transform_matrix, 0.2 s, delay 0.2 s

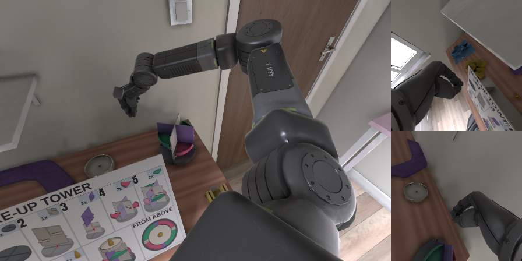R 553 -333 233, 0 0 -100, 99 14 0, 0, tips 14 42 124, 23 51 125, 6 51 126, -10 41 61, -21 40 55. L 412 74 383, 0 -1 -100, -52 -85 1, 0, tips 14 -40 123, 24 -47 125, 7 -50 125, -10 -41 61, -21 -40 55. Base. Head -52 45. Camera 45 -66 674, 43 -55 -71, -79 -61 1
right matrix: -0.143 0.990 -0.002 0.553 0.990 0.143 0.001 -0.333 0.001 -0.002 -1.000 0.233; gripper: 0.000; thumb: 0.014 0.042 0.124; index: 0.023 0.051 0.125; middle: 0.006 0.051 0.126; ring: -0.010 0.041 0.061; little: -0.021 0.040 0.055
left matrix: 0.854 -0.520 -0.002 0.412 -0.520 -0.854 -0.005 0.074 0.001 0.006 -1.000 0.383; gripper: 0.000; thumb: 0.014 -0.040 0.123; index: 0.024 -0.047 0.125; middle: 0.007 -0.050 0.125; ring: -0.010 -0.041 0.061; little: -0.021 -0.040 0.055
base: 0.000 0.000 0.000
head: -0.910 0.790

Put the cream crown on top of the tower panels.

right matrix: -0.143 0.990 -0.001 0.552 0.990 0.143 0.001 -0.333 0.002 -0.001 -1.000 0.233; thumb: 0.014 0.045 0.123; index: 0.023 0.050 0.125; middle: 0.007 0.049 0.125; ring: -0.010 0.040 0.062; little: -0.021 0.039 0.055
left matrix: 0.854 -0.520 -0.002 0.412 -0.520 -0.854 -0.004 0.074 0.001 0.005 -1.000 0.383; thumb: 0.015 -0.044 0.122; index: 0.024 -0.050 0.125; middle: 0.007 -0.049 0.125; ring: -0.010 -0.042 0.060
base: 0.000 0.000 0.163
